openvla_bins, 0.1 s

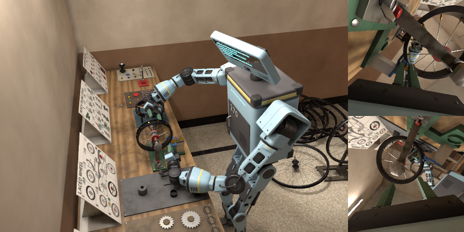R -114 14 1713, 24 56 -80, 77 39 51, 60. L -21 184 1600, -14 -61 78, -42 -68 -60, 11. Base. Camera 1166, -1 -82 -58

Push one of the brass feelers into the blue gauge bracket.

128 128 128 128 128 128 139 128 127 129 128 128 128 1 128 128 128
